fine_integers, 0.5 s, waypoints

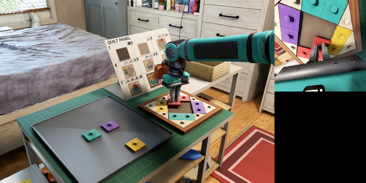R 733 2 900, 0 0 -100, 19 98 0, 13. Camera 92 699 1411, 71 -54 -45, -61 -79 -1
73306,230,89995,2967,31238,-38,1266

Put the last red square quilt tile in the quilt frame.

73836,223,88875,3028,31279,-41,968
